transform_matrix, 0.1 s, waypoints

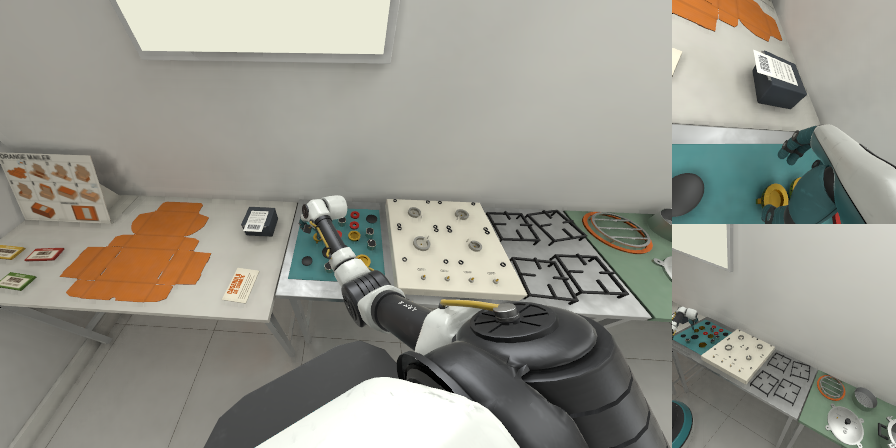R 608 -194 68, 0 -1 -100, 91 41 0, 57, tips 15 11 124, 24 83 125, 6 83 125, -10 40 66, -22 39 60. Base. Head -26 49. Camera 62 -37 760, 59 -29 -75, -44 -90 0
matrix: -0.405 0.914 0.004 0.608 0.914 0.406 -0.011 -0.194 -0.011 -0.001 -1.000 0.068; gripper: 0.057; thumb: 0.015 0.011 0.124; index: 0.024 0.083 0.125; middle: 0.006 0.083 0.125; ring: -0.010 0.040 0.066; little: -0.022 0.039 0.060
base: 0.000 0.000 0.000
head: -0.451 0.851

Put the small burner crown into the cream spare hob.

matrix: -0.514 0.858 0.004 0.610 0.858 0.514 -0.009 -0.208 -0.010 -0.001 -1.000 0.064; middle: 0.007 0.083 0.125; little: -0.021 0.039 0.059
base: 0.000 0.001 0.001
head: -0.444 0.851
